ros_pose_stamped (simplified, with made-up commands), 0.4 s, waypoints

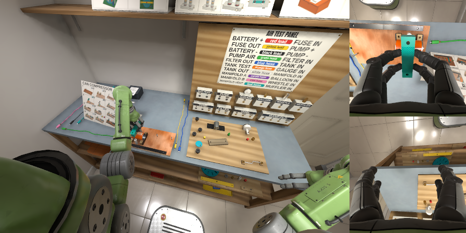R 358 -493 149, 8 -9 -99, 4 100 -9, 126, tips 18 -74 147, 18 74 147, -18 74 147, -18 -74 147. L 494 355 144, 0 -1 -100, 0 100 -1, 21, tips 19 18 146, 18 -19 146, -18 -19 146, -18 18 146. Base. Camera 110 18 742, 65 15 -74, 23 -97 0
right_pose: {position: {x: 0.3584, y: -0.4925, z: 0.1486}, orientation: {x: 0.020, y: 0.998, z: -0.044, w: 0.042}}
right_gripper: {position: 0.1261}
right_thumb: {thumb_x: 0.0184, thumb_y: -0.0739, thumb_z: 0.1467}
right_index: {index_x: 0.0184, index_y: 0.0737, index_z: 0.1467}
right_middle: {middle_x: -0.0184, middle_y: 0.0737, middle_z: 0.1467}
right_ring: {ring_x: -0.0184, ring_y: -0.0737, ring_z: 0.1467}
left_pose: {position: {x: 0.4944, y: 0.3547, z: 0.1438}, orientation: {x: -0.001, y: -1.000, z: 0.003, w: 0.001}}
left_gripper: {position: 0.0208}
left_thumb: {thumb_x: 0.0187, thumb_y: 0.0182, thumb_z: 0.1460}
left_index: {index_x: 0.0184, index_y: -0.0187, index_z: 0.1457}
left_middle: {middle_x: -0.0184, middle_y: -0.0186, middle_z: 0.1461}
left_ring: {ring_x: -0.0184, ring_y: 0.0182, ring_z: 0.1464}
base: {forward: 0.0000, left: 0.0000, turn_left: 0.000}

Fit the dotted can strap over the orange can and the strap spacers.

right_pose: {position: {x: 0.3582, y: -0.4932, z: 0.1485}, orientation: {x: 0.020, y: 0.998, z: -0.043, w: 0.042}}
right_thumb: {thumb_x: 0.0184, thumb_y: -0.0738, thumb_z: 0.1467}
right_index: {index_x: 0.0184, index_y: 0.0736, index_z: 0.1467}
right_middle: {middle_x: -0.0184, middle_y: 0.0736, middle_z: 0.1467}
right_ring: {ring_x: -0.0184, ring_y: -0.0736, ring_z: 0.1467}
left_pose: {position: {x: 0.4943, y: 0.3594, z: 0.1403}, orientation: {x: -0.005, y: -1.000, z: -0.002, w: -0.001}}
left_gripper: {position: 0.0063}
left_thumb: {thumb_x: 0.0187, thumb_y: 0.0077, thumb_z: 0.1424}
left_index: {index_x: 0.0184, index_y: -0.0043, index_z: 0.1399}
left_middle: {middle_x: -0.0184, middle_y: -0.0025, middle_z: 0.1408}
left_ring: {ring_x: -0.0184, ring_y: 0.0031, ring_z: 0.1402}
